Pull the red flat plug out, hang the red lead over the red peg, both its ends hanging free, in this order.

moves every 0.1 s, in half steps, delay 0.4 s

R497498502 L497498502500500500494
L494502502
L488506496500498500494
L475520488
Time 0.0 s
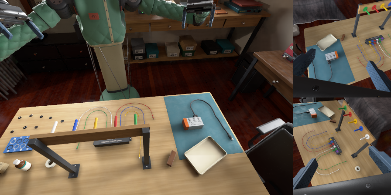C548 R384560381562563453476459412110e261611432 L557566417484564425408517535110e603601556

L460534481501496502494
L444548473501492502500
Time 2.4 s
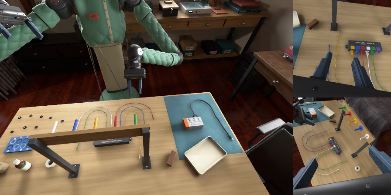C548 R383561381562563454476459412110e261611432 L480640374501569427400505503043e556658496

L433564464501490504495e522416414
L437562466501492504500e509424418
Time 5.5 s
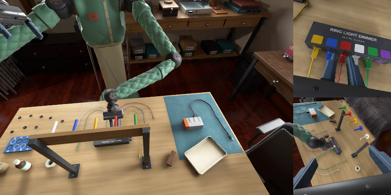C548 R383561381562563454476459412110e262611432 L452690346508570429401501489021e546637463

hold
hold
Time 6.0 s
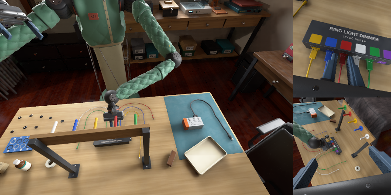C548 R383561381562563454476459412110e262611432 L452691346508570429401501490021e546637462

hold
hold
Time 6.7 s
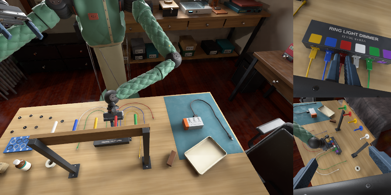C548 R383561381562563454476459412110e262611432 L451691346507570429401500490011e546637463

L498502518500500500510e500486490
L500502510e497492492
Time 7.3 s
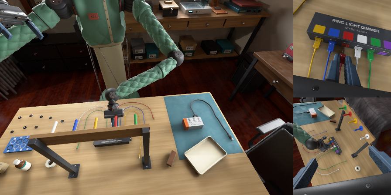C548 R384560381562563454476459412110e262611432 L451691351508570429401501489021e549633462

R502496503 L500490507501502502500
L501480512501506502500
L505460521502514499500
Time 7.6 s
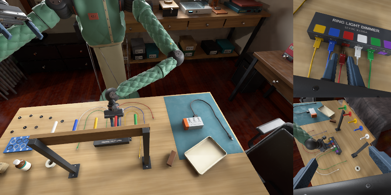C548 R383561381562563454476459412110e261611432 L451691351508570429401501489021e549632462

L507450531502520499500
L510458542502528499500
L512480552503534500500e554462528
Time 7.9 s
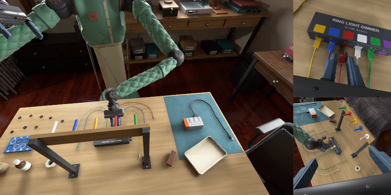C548 R383561381562563454476459412110e262611432 L451691352507570429400500490021e551632462

L513492554503538500500
L513494557502540499500
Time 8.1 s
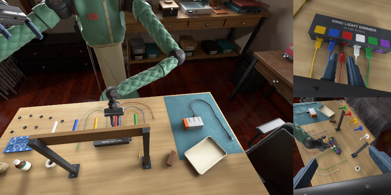C548 R383561381562563454476459412110e262611432 L452686354504571429400501496021e555628464

L511496558502540499500
L513496557504540499500
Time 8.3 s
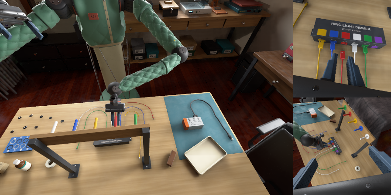C548 R384560381562563454476459412110e262611432 L453683359496571430400501507021e561625467

L512496555504538499500e542448522
L513496557503538500500e541444520
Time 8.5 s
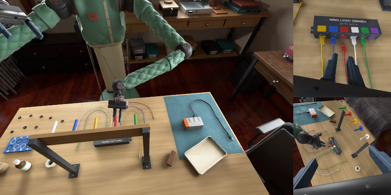C548 R384560381562563454476459412110e261611432 L454682364487572432402501520021e567621471

L514496559502540499500e537442518
L515498560503540498500e531438513
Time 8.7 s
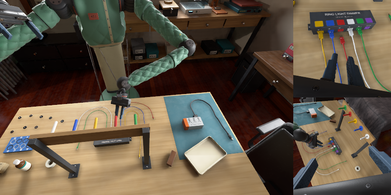C548 R384560381562563454476459412110e261611432 L455682370478572434406502534021e572617475

L514496561503540498500e527430508
L512496560504540499500e524426503
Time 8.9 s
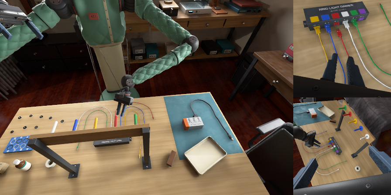C548 R384560381562563454476459412110e261611432 L456682376470573439411502546021e577611478

L514496559504540499500e520420498
L514496559504538499500e511414488
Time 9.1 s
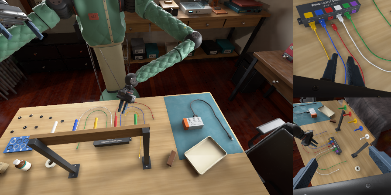C548 R384561381562563454476459412110e261611432 L458682382462574444419502559021e581605480

L515496560502538499500e505408482
L517496559502538499500e501408480
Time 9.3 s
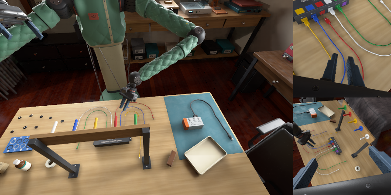C548 R384560381562563454476459412110e261611432 L459682388455575451428502569021e584598482

L515496553502534499500e496424481
L512496545504528499500
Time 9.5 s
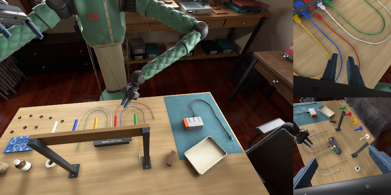C548 R384560381562563454476459412110e261611432 L460681394449575459438501579021e586589482

L509498533504520499500
L505498521502512499500
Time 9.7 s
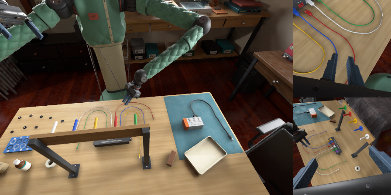C548 R384560381562563454476459412110e261611432 L462681400444575466449501586021e587581481

L502498510500506500500
hold
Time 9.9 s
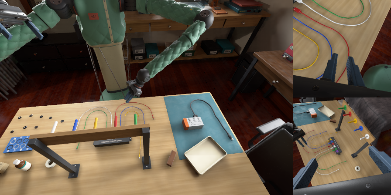C548 R384560381562563454476459412110e261610433 L464681405441576473460501591021e587574481

hold
hold
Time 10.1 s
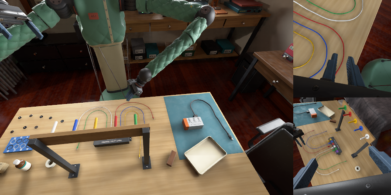C548 R384560381562563454476459412110e261611433 L464681407439576478465500594021e587573481

hold
hold
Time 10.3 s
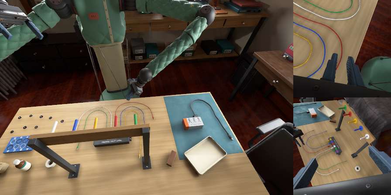C548 R384560381562563454476459412110e261611433 L465681408439576479467500594021e587573481

L498498504
hold
hold
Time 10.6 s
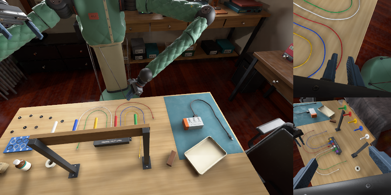C548 R383560381562563454476459412110e261611433 L465681408439576479467500594021e587573481

hold
L497504502
L493512500
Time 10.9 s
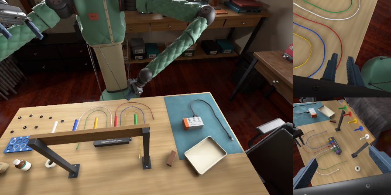C548 R384560381562563454476459412110e261611433 L464681408439576479467500594021e587573481

L484524499e479518470
L479534498e475522464
L482540498
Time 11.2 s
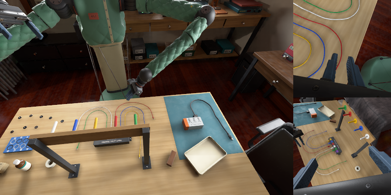C548 R384560381562563454476459412110e261611433 L464681408439576479467500594021e587574481

L490534500
L494524502
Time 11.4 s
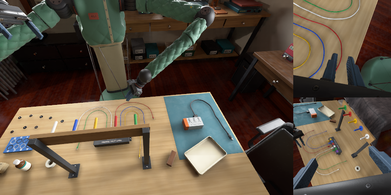C548 R384560381562563454476459412110e261611433 L463684408439576479467500594021e586575479

L498514504e492530496
L501508504e498522501
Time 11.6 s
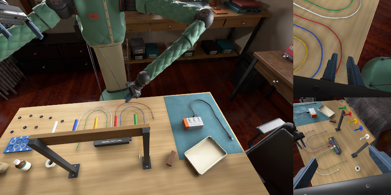C548 R383561381562563454476459412110e261611432 L460688407439576479467500594021e584577476

Le495516496
L500506503502500499497
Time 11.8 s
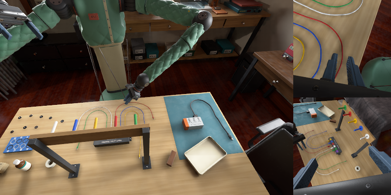C548 R384561381562563454476459412110e261611432 L460691407439576479467500594021e583579475

hold
L500506503500500497497
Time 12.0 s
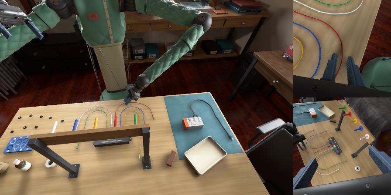C548 R384560381562563453476459412110e261611432 L460691407439576479467500594021e583581476

L499506506500500500497
L498506504500500500500
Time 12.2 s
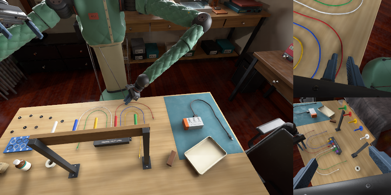C548 R383560381562563453476459412110e261611433 L460691407439576479467500594020e583581476

L500506503500500500497
hold
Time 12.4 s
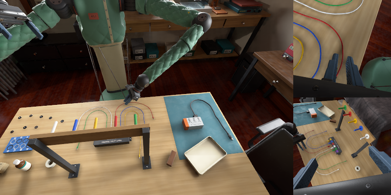C548 R384561381562563454476459412110e261611432 L460691407439576479467500594017e583581476

L500506503500500497497
hold
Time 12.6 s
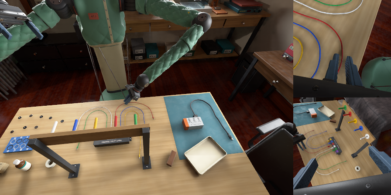C548 R384560381562563454476459412110e261611432 L460691407439576479467500594016e583581476

L500506503500500500497
L500506503500500500500
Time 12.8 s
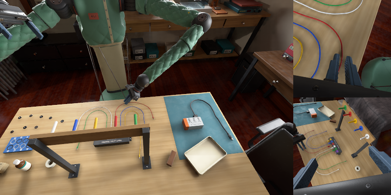C548 R384560381562563454476459412110e261611432 L460691407438576479467500594014e583581476

L500506503500498500497
L500506503
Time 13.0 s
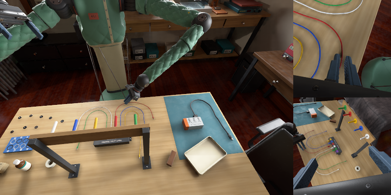C548 R383560381562563454476459412110e261611432 L460691407439576479467500595012e583581476

L498506501500500497500
hold
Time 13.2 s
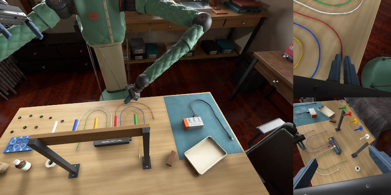C548 R384560381562563454476459412110e261611432 L460691407438576479467500595007e583581476

hold
L500500500500500500500
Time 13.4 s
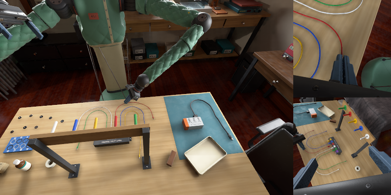C548 R384560381562563454476459412110e261611432 L460691407438576478467500594002e583582476

L500494497
L503480490
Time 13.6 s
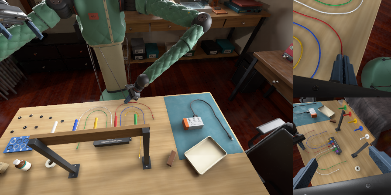C548 R384560381562563454476459412110e261611432 L460691407439576479467500594002e583581476

L504462488
L506446484
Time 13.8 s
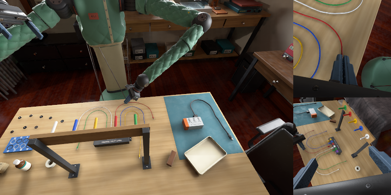C548 R383561381562563454476459412110e261611432 L460691407439576479467500594002e583581476

L507434478498502501500
L509422471e506474505
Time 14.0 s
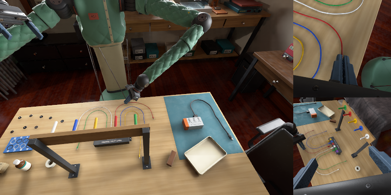C548 R384561380562563454476459412110e261611432 L460690406439576479467500594002e583581476

L510412466500502503500e506470505
L511402463
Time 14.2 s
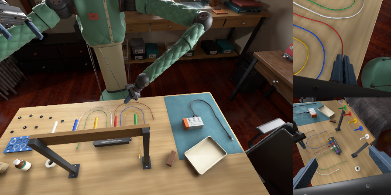C548 R384560381562563454476459412110e261611432 L461685404439576479467500594002e584578476

L511400463498502501500
L511396460498504501500
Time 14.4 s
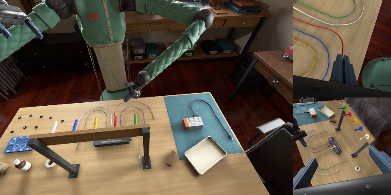C548 R384560381562563453476459412110e261611432 L461678401439576479468500595002e585575478

L512398462e501474502
L513398459501502502500e498476497
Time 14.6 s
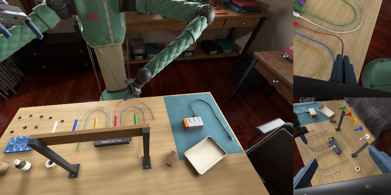C548 R384560381562563454476459412110e262611432 L463668397438576479468500595002e586570479

L511398460e497476495
L511402460500502503500e495480493
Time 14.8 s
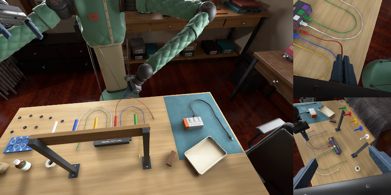C548 R384560381562563454476459412110e262611432 L464658392438575480470500595002e587567480

L512396458e493478490
L510404452498504501500e486480480
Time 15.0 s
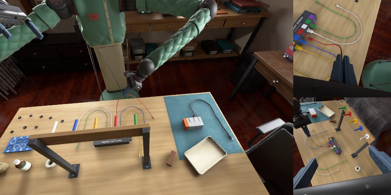C548 R384560381562563454476459412110e261611432 L465647388437575480470500595002e587563481

L509412443e478484469
L505424433e471488459
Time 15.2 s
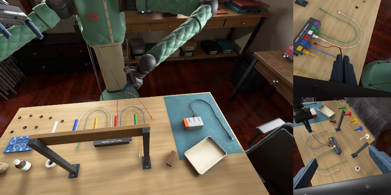C548 R384561381562563454476459412110e261611432 L466637384436575481471500596002e587560481

L502436426e466492451
L499448418e457496442
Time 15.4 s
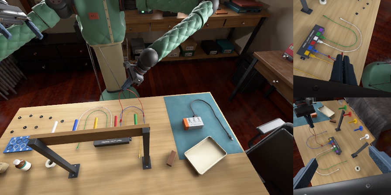C548 R384560381562563454476459412110e261610433 L467627378436574481472500596002e586557480

L496456415e454502437
L495466416498500501500e451508437
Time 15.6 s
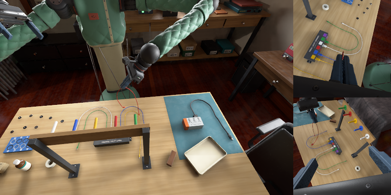C548 R384560381562563454476459412110e261611432 L468619371436574482472500596002e584555477

L495470416e447510435
L497480422e448516439
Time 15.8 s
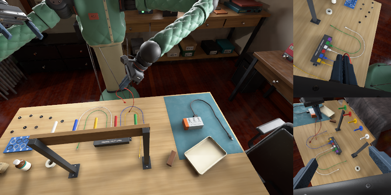C548 R384560381562563454476459412110e261611432 L467613362436574482473500596002e580554472

L496480432e449510445
L497484446
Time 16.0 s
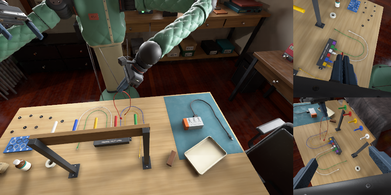C548 R384560380562563454476459412110e261610433 L467609353435574482473500596002e576553466

L497486458
L499488474
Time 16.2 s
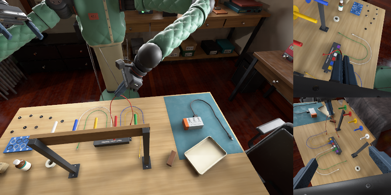C548 R384561381562563454476459412110e261610432 L466607344435574482473500596002e571554461

L501492487500500500500
L501494494
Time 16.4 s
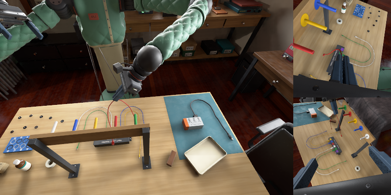C548 R384561381562563454476459412110e261611432 L466606338435574482473500596002e567554457

hold
hold
